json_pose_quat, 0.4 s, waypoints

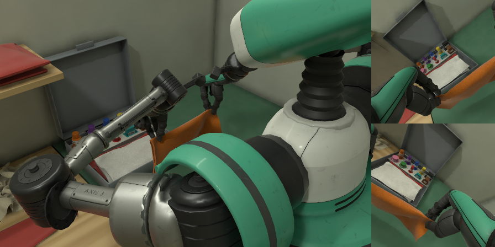R 476 -197 207, 0 5 -100, 100 6 0, 2, tips 15 29 125, 24 46 124, 7 48 126, -10 43 56, -22 41 51. L 474 3 205, 0 -5 -100, -100 2 0, 0, tips 15 -30 124, 24 -46 124, 6 -45 124, -10 -43 56, -22 -42 51. Base. Camera -194 457 789, 63 -53 -56, -64 -77 0
{"right": {"position": [0.476, -0.197, 0.207], "rotation": [0.018, -0.685, -0.728, -0.015], "gripper": 0.002, "thumb": [0.015, 0.029, 0.125], "index": [0.024, 0.046, 0.124], "middle": [0.007, 0.048, 0.126], "ring": [-0.010, 0.043, 0.056], "little": [-0.022, 0.041, 0.051]}, "left": {"position": [0.474, 0.003, 0.205], "rotation": [0.018, 0.701, -0.713, 0.015], "gripper": 0.000, "thumb": [0.015, -0.030, 0.124], "index": [0.024, -0.046, 0.124], "middle": [0.006, -0.045, 0.124], "ring": [-0.010, -0.043, 0.056], "little": [-0.022, -0.042, 0.051]}, "base": [0.000, 0.000, 0.000]}

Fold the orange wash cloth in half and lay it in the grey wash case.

{"right": {"position": [0.501, -0.159, 0.207], "rotation": [0.020, -0.685, -0.728, -0.019], "gripper": 0.000, "thumb": [0.019, 0.068, 0.109], "index": [0.018, 0.031, 0.116], "middle": [0.004, 0.031, 0.116], "little": [-0.021, 0.041, 0.051]}, "left": {"position": [0.498, 0.041, 0.206], "rotation": [0.018, 0.705, -0.709, 0.015], "thumb": [0.019, -0.064, 0.110], "index": [0.017, -0.032, 0.118], "middle": [0.004, -0.031, 0.115], "little": [-0.021, -0.042, 0.051]}}
